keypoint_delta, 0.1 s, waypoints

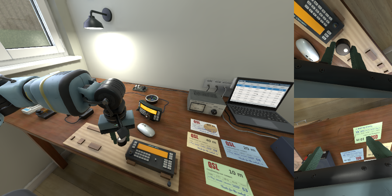R 381 245 55, 0 100 0, -95 0 31, 110. L -101 345 243, 0 100 1, -97 0 -24, 38. Base. Camera 438, 0 53 85, 100 0 0

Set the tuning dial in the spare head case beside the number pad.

R500500500 L586500461505501499496500497 B500500500
